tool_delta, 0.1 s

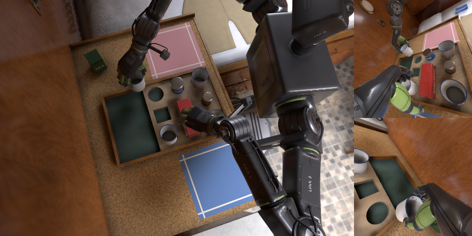R -157 846 443, 1 100 2, -71 2 -71, 58, tips 16 11 124, 22 82 126, 4 86 125, -13 81 122, -28 80 109. L 78 809 252, -1 100 1, 79 2 -62, 79, tips 15 0 124, 21 -93 126, 4 -94 126, -12 -94 122, -28 -95 107. Base. Camera 969, 0 95 32, 100 0 0

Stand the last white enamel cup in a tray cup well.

R545475507501501500485t501519497i499487499m500496499r500497500l500500500 L456538499499500486501t500500500i501500500m500500500r500500500l500500500 B500500500
